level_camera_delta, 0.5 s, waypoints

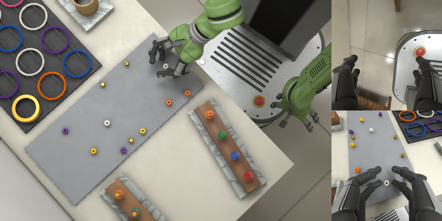R -15 1316 310, -56 77 -31, -48 0 88, 22, tips 18 -19 147, 18 19 146, -18 19 147, -18 -20 147. L 427 1753 246, 18 98 -11, -79 20 57, 126, tips 18 74 147, 18 -74 147, -18 -74 147, -18 74 147. Base. Camera 2146, 0 99 14, 100 0 0

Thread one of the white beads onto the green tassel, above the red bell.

R501517499500500500499t500500500i500500500m500500500r500500500 L499500500 B500500500
